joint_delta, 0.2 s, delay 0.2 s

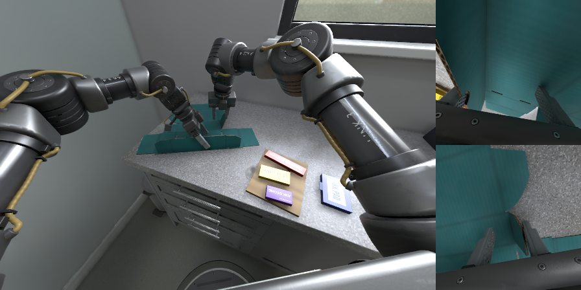R joints 113 -2 -130 52 -61 34 -28, 706 -103 49, 21 3 -98, -4 -100 -4, 46. L joints 102 9 -102 70 -57 34 73, 586 -25 24, -13 -50 -86, 99 -3 -13, 95. Torso joints 635. Base. Head -8 44. Camera 127 -11 425, 71 -10 -69, -14 -99 0

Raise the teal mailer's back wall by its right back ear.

R494490498478476499476490 L492485485467496526487501 T499 B500500500
